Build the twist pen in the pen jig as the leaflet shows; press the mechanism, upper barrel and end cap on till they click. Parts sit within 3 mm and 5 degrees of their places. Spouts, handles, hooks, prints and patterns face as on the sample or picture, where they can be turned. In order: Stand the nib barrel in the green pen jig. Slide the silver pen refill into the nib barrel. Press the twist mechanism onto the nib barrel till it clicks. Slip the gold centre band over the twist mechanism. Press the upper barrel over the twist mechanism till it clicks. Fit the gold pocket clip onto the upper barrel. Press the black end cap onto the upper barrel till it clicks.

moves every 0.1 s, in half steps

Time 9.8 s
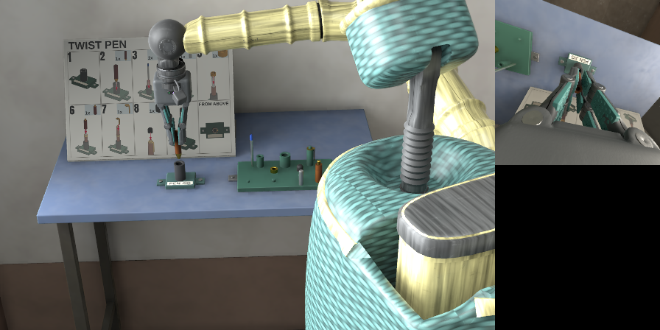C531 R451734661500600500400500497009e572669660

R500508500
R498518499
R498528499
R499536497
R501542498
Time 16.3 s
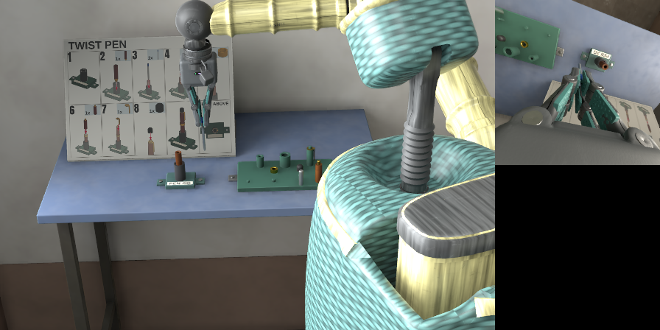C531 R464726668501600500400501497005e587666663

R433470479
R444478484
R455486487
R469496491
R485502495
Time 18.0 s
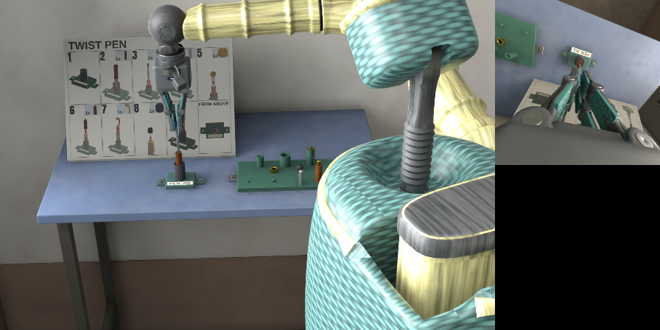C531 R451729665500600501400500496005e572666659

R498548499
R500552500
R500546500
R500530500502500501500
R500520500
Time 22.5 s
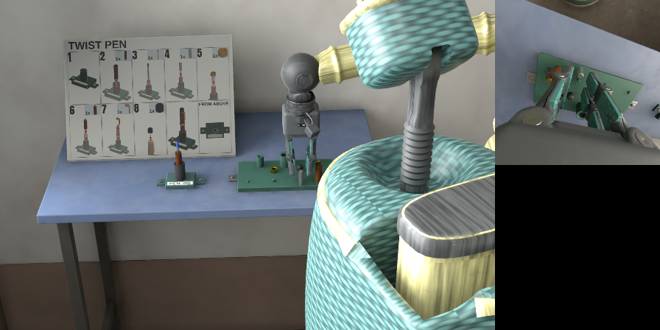C531 R522754656500600500400500496026e642676663

R498510499
hold
R500500500
R501498498500502500474
hold
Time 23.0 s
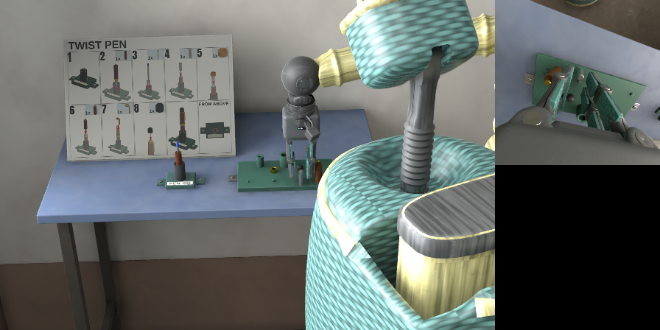C531 R522755656500600500400500496020e642677663

hold
hold
R500500500
hold
hold
R486488503
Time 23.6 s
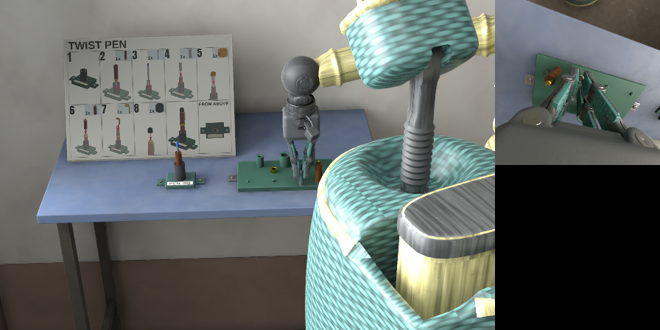C531 R522755656500600500400500497009e642677663

R467474505
R442464507
R422460508
R410458511e413482510
R405458513
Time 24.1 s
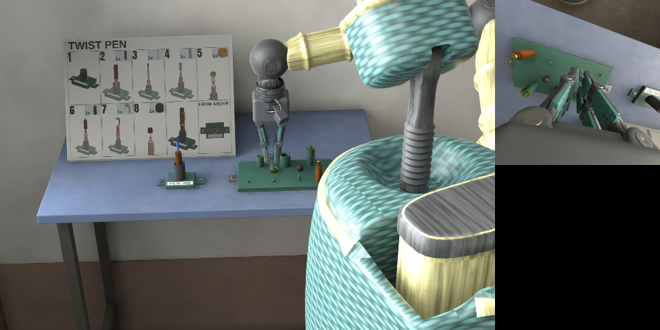C531 R503744658500600500400500497009e625672665

R405460513
R403460512
R403460512
R403462512
R403464512
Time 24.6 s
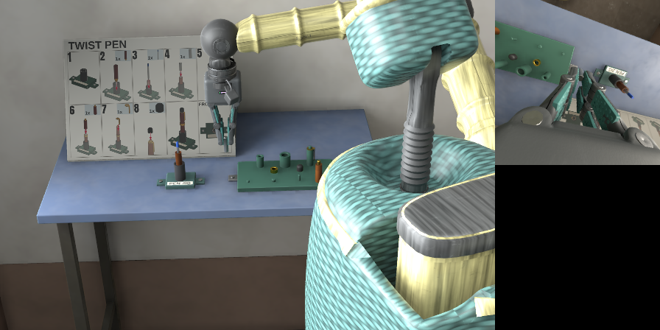C531 R477734662500600500400500497009e600667665

R403464512
R410468511500498500500
R419474510
R435480509
R449488506
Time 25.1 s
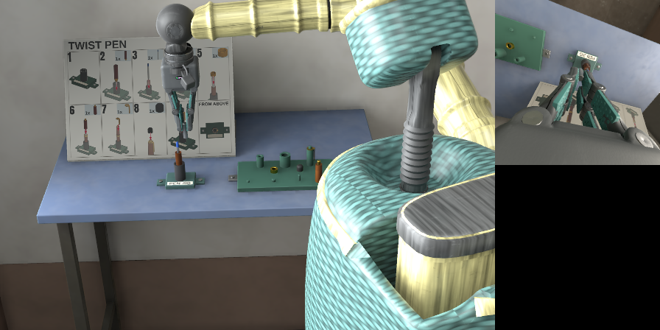C531 R455727665501600499400501496009e577665660

R468496503
R481502503
hold
hold
R500500500
hold
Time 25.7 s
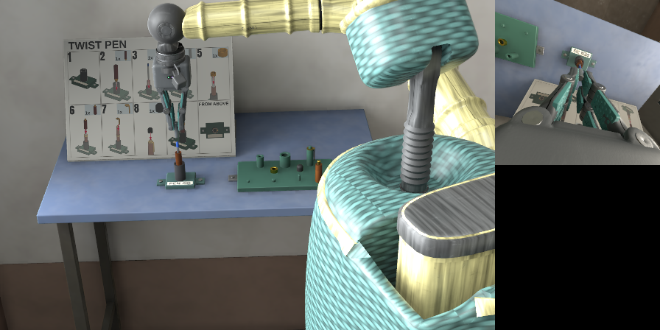C531 R451727665500600500400500496009e572666659

hold
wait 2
R501508498
R501516498
R500522500
R500526500
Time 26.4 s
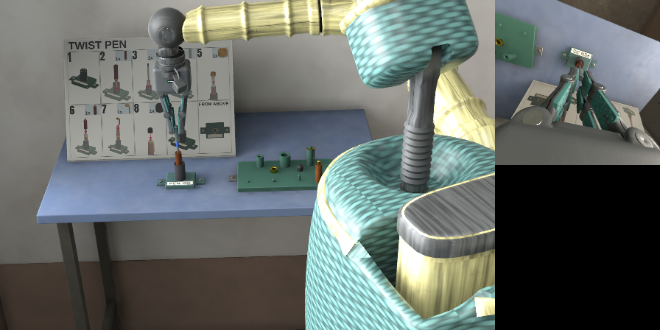C531 R451730665500600500400500496009e572667660

R500532500
R500534500
R500530500
R500524500
R498518499
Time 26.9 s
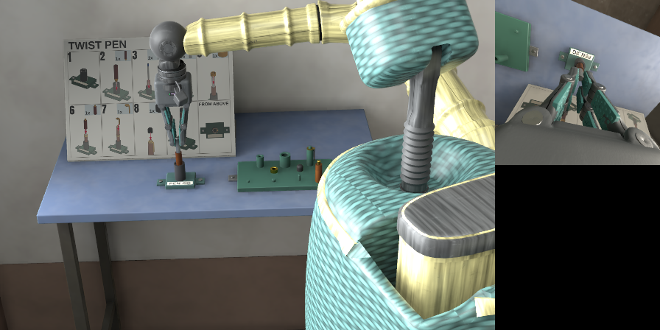C531 R451737665500600500400500496009e572671661

R500522500
R500524500
hold
hold
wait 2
R498512499
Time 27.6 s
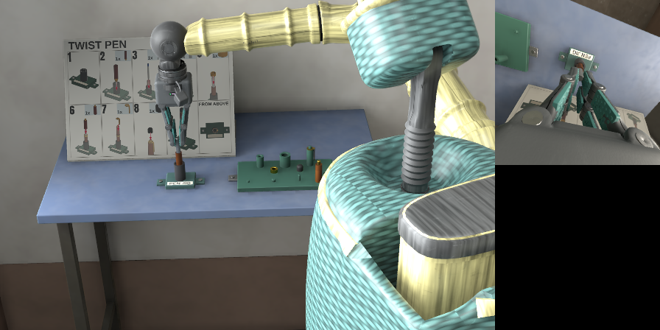C531 R451737665500600499400500496009e572671661

R498500499
R501492498
R501486498
hold
hold
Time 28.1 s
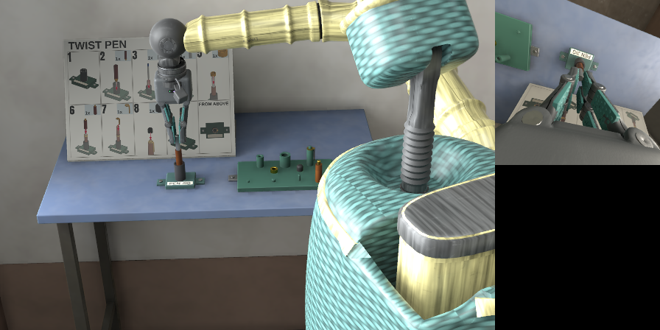C531 R451735665500600500400500496009e572670660

hold
hold
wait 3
R500506500
R500512500
hold
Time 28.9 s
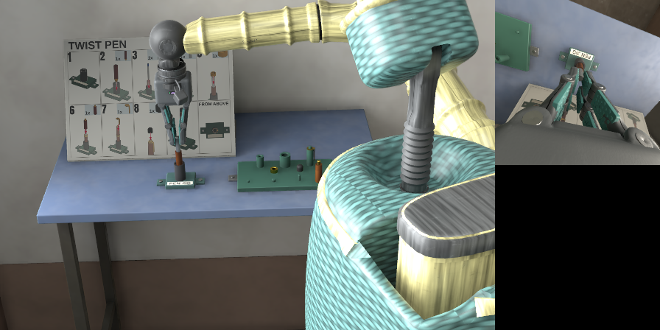C531 R451737665500600500400500496009e572670661

R500502500500500500522
R501500498
hold
hold
R500496500
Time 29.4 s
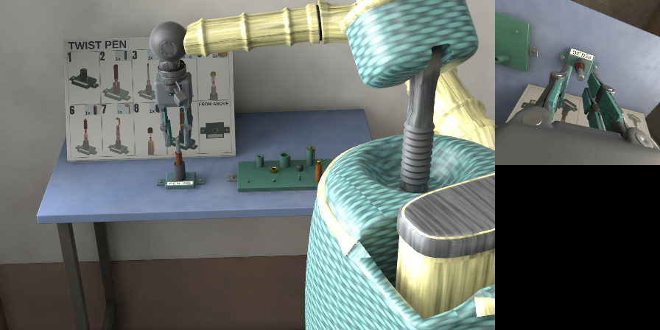C531 R451737665500600500400500496031e572670661

R500480500
R503462499
R514452497
R531454498
R560478498500502500500
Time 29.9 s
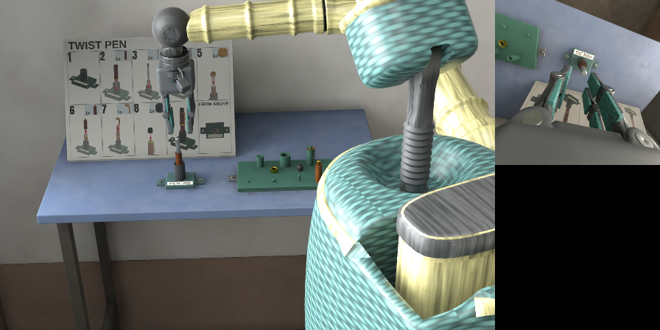C531 R455728665500600500400500496031e576666660

R582508497500504500500
R591530496
R591542496500504500500
R589550495
R591552496498504499500e585528515
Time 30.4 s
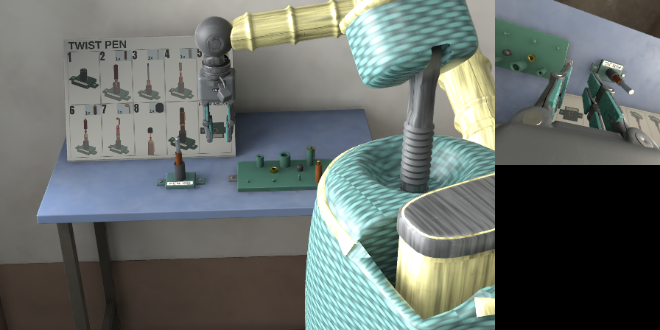C531 R478736664499600501400499499031e599667665

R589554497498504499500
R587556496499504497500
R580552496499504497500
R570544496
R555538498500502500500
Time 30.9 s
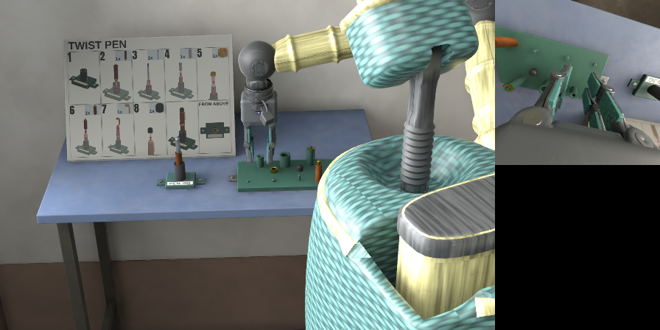C531 R501750663500600500400500502031e621674666

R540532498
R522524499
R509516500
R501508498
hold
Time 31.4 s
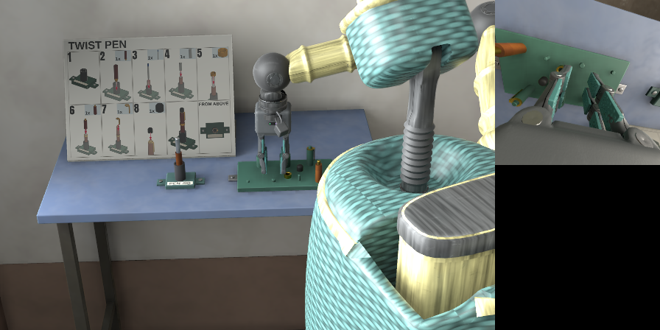C531 R507756663500600500400500503031e626676667

hold
R500500500
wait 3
R501486498
R503476497500496500500
R505476498500484500500
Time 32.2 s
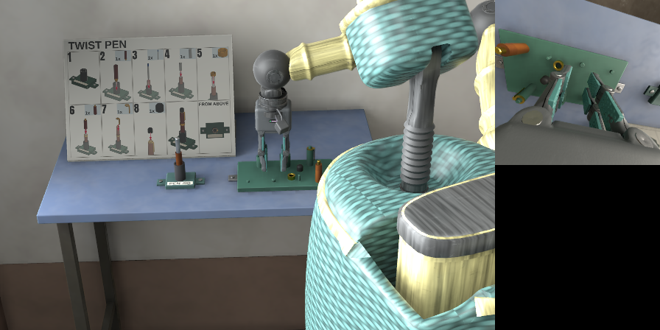C531 R507753663500600500400500502031e627675666

R507482499500472500500
R508488497500466500500
R509490495500466500500
R511492496500466500500
R510494498500466500496e511510500
